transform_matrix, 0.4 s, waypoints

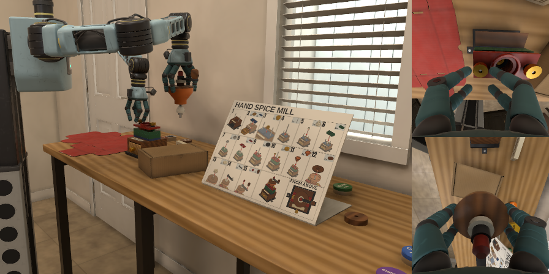R 490 -157 301, 0 0 -100, 92 39 0, 76, tips 19 -45 131, 19 47 131, -19 47 131, -19 -45 131. L 373 125 153, -8 -3 -100, 42 -91 0, 29, tips 19 23 131, 19 -23 131, -19 -23 131, -19 22 131. Base. Camera 158 -1412 406, 32 92 -21, 95 -32 1
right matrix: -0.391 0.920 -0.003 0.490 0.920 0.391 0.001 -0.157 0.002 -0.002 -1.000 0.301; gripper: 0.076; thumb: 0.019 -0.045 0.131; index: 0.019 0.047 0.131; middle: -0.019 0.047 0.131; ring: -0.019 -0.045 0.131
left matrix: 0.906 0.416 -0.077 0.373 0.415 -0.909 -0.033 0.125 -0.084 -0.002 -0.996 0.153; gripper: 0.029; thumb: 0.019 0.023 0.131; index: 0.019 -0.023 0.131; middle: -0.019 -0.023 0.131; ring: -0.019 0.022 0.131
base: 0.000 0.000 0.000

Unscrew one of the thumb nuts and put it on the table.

right matrix: -0.391 0.920 -0.001 0.490 0.920 0.391 -0.001 -0.157 0.000 -0.002 -1.000 0.303; gripper: 0.061; thumb: 0.019 -0.018 0.127; index: 0.023 0.003 0.122; middle: -0.015 0.004 0.122; ring: -0.015 -0.004 0.123
left matrix: 0.744 -0.665 -0.063 0.376 -0.662 -0.747 0.058 0.145 -0.085 -0.001 -0.996 0.153; index: 0.019 -0.022 0.131; ring: -0.019 0.023 0.131
